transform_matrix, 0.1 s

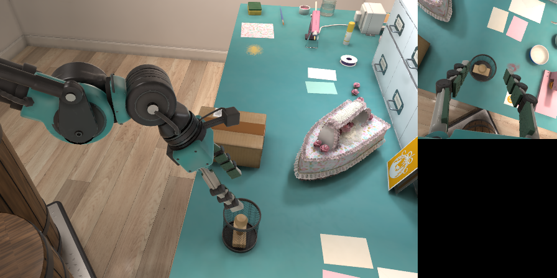R 475 538 195, 32 43 -85, 81 -59 0, 68. Camera 781 265 708, -59 42 -69, 58 82 0
matrix: 0.502 0.805 0.316 0.475 0.683 -0.593 0.427 0.538 0.531 0.002 -0.847 0.195; gripper: 0.068

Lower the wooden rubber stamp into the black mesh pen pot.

matrix: 0.478 0.805 0.351 0.470 0.649 -0.593 0.476 0.525 0.592 0.000 -0.806 0.210; gripper: 0.101
